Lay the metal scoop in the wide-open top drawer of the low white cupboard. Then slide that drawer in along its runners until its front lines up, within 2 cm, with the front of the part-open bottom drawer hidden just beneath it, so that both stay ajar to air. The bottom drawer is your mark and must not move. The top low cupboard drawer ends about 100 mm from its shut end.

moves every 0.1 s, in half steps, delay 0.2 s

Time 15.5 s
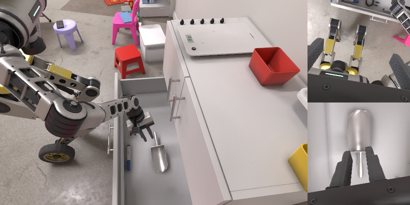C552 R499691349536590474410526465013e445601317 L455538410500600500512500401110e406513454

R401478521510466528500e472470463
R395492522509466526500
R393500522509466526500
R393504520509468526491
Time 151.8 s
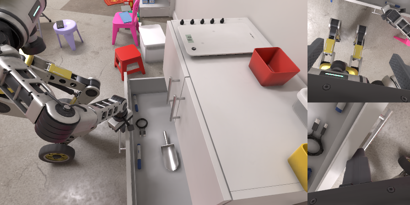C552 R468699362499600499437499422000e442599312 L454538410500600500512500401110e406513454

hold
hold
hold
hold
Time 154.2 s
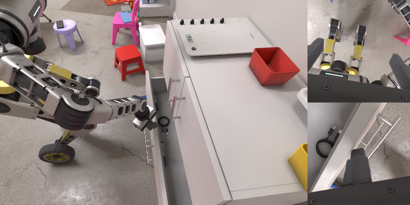C552 R502699365525597503440518422000e449601323 L455538410500600500512500401110e406513454

hold
R490486501
R476474497500500498510
R454464493500500500507
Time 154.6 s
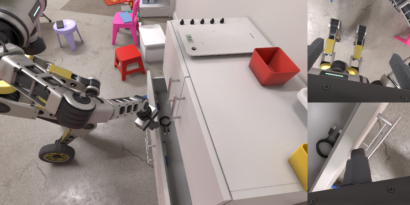C552 R504699366525597503440518422000e450602324 L455538410500600500512500401110e406513454

R442450493500500500540
R442430493500500500540
R448418495500500500540e471450452
R454418495500500502536
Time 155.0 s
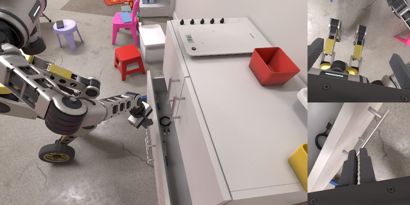C552 R494689365526596503441519422036e444594313 L455538410500600500512500401110e406513454

R460428496498500502538
R470446498
R480464499
R490482499
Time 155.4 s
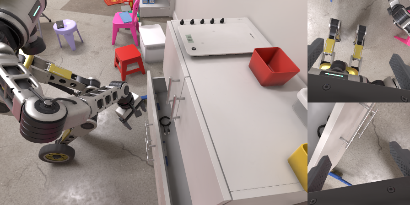C552 R485674364526596503441519422099e440587306 L454538410500600500512500401110e406513454

hold
hold
hold
hold
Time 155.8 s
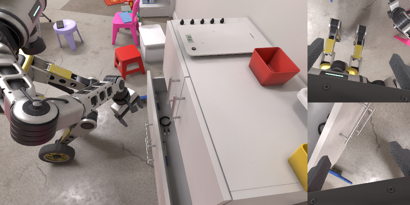C552 R483669364526597503440518422099e438585304 L455538410500600500512500401110e406513454

hold
hold
hold
hold
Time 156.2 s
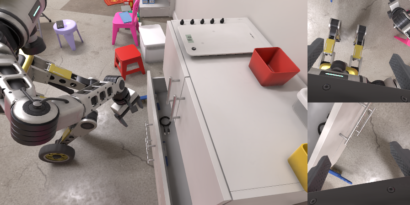C552 R483669363526597503440518422099e438585304 L455538410500600500512500401110e406513454

hold
hold
hold
hold
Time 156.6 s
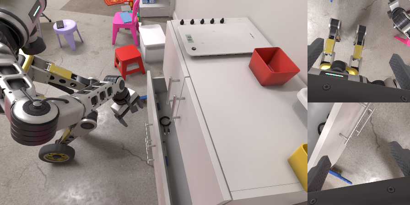C552 R483669363526597503440518422099e438585304 L455538410500600500512500401110e406513454

done
